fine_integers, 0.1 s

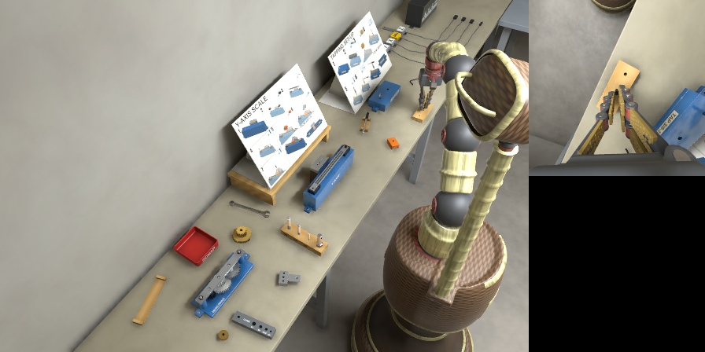R 311 -677 51, 0 -1 -100, 91 42 0, 7. Base. Camera 13 1050 1472, 38 -54 -75, -86 -51 -7
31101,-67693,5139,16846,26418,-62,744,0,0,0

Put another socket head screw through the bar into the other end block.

31095,-67662,7223,16843,26412,-67,11,-3,7,0
